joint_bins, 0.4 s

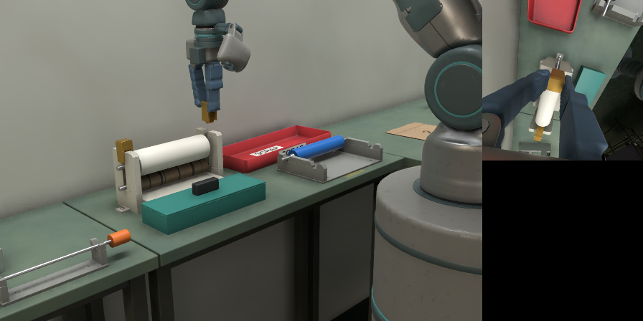R joints -4 34 89 0 57 -85, 626 45 190, 0 0 -100, -100 1 0, 23. Torso joints 255. Base. Camera -365 861 454, 71 -64 -30, -68 -73 -3

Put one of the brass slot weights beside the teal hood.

140 119 174 128 91 116 31 128 128 128 128
